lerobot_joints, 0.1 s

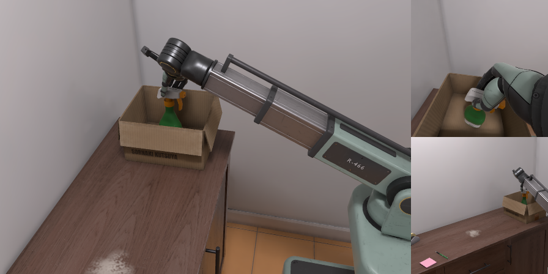R joints 6 112 141 136 -39 -91 96, 748 -195 222, 40 -9 -91, -21 -98 0, 22, tips 15 26 124, 20 63 126, 4 63 125, -13 62 122. Torso joints 462. Camera 411 763 802, 17 -78 -61, -98 -21 0
{"j1.pos": 6.1, "j2.pos": 111.6, "j3.pos": 140.8, "j4.pos": 136.4, "j5.pos": -39.3, "j6.pos": -91.4, "j7.pos": 96.4, "grip.pos": 23, "thumb_x.pos": 14.5, "thumb_y.pos": 25.6, "thumb_z.pos": 124.4, "index_x.pos": 20.1, "index_y.pos": 62.9, "index_z.pos": 125.6, "middle_x.pos": 3.9, "middle_y.pos": 62.7, "middle_z.pos": 125.4, "ring_x.pos": -12.9, "ring_y.pos": 62.2, "ring_z.pos": 121.7, "t1.pos": 461.7}

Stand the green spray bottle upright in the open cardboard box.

{"j1.pos": 6.1, "j2.pos": 111.9, "j3.pos": 141.0, "j4.pos": 136.6, "j5.pos": -39.3, "j6.pos": -91.7, "j7.pos": 96.1, "grip.pos": 24, "thumb_x.pos": 14.3, "thumb_y.pos": 25.8, "thumb_z.pos": 123.5, "index_x.pos": 19.1, "index_y.pos": 63.5, "index_z.pos": 125.0, "middle_x.pos": 3.9, "middle_y.pos": 63.3, "middle_z.pos": 124.8, "ring_x.pos": -13.0, "ring_y.pos": 64.2, "ring_z.pos": 121.7, "t1.pos": 461.7}
